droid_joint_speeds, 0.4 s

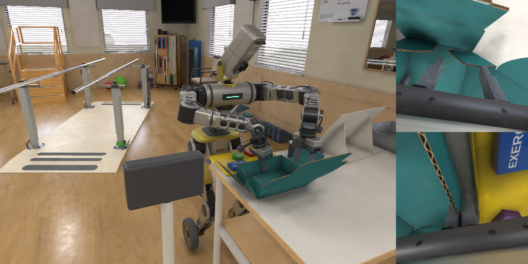R joints 91 23 -101 94 95 -65 -24, 442 -3 829, 1 26 -96, -100 -6 -2, 3. L joints 97 16 -99 61 98 -86 -43, 567 104 894, 3 0 -100, 100 6 3, 62. Torso joints 328. Base. Camera 1340 -657 1399, -88 33 -35, 35 94 1

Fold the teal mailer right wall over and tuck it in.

[0.00, 0.00, 0.00, 0.00, 0.00, 0.00, 0.00, 1.00, 0.00, 0.21, 0.00, 0.54, -0.05, 0.07, 0.32, 0.47, -0.002, 0.000, 0.000, 0.000]
